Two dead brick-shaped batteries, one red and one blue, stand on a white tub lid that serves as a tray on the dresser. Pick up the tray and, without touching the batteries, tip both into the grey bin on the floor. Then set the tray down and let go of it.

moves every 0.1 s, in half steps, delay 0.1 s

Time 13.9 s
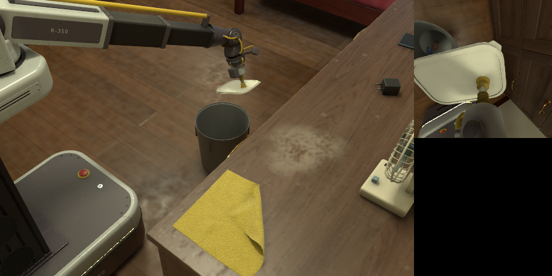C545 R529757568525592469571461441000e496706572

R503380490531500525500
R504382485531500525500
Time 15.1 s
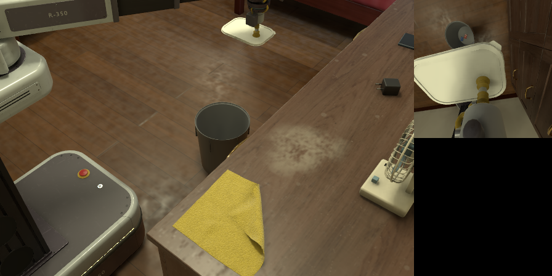C545 R536691547500600501576500435000e511643541

R533450401
R535466394
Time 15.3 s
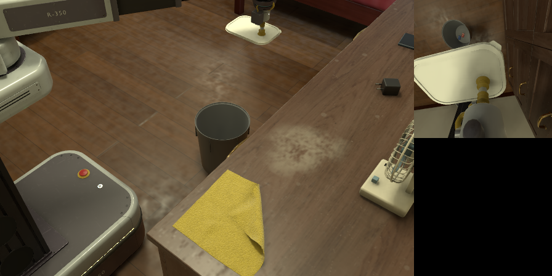C545 R539685538500600501576500435000e514637533

R536480390
R537492388
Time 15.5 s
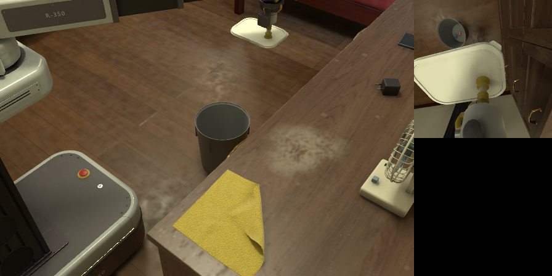C545 R542682527500600501576501435000e517634524

R537498386
R537502386
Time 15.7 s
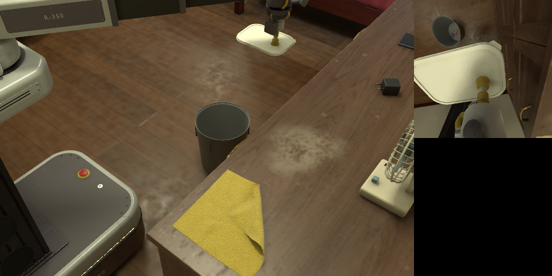C545 R546681516500600501576501435000e520633514

R537504386
R537504388
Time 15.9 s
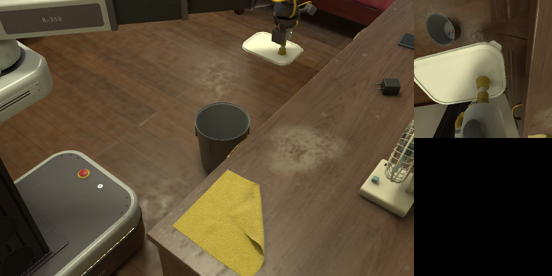C545 R550681505500600501576501435000e524633504

R537502386
R541502389
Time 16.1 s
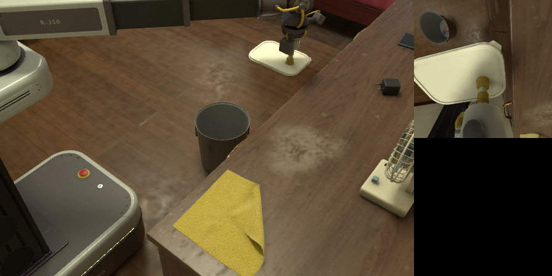C545 R554682493500600501576501435000e528633495

R546502390
R557502395
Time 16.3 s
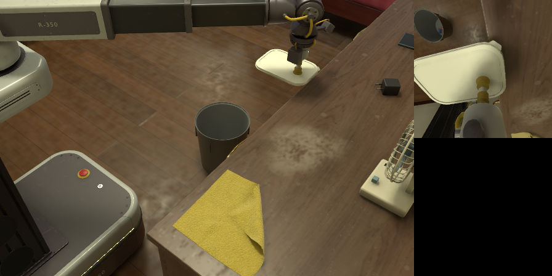C545 R558682482500600501576500435000e531633485

R568500402
R578498411
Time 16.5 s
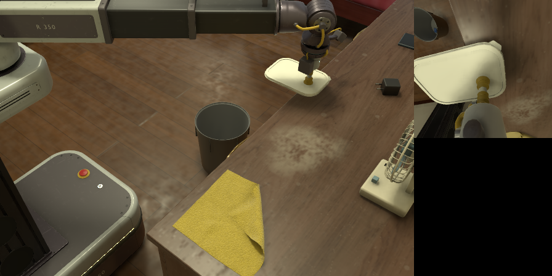C545 R564682472500600501576500435000e537634476

R583500415
R583506425
